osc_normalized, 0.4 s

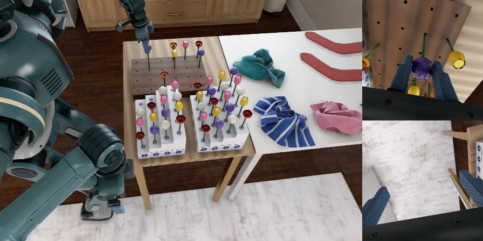R 314 -363 318, 0 0 -100, 0 100 0, 110. L 398 295 187, 14 0 -99, -2 100 -1, 31. Base. Camera 418 -599 945, 9 55 -83, 99 -11 3

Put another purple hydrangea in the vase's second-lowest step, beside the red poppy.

[0.000, 0.000, 0.000, 0.000, 0.000, 0.000, -1.00, -0.016, -0.403, 0.185, 0.000, 0.000, 0.000, 0.61, 0.000, 0.000, 0.000]
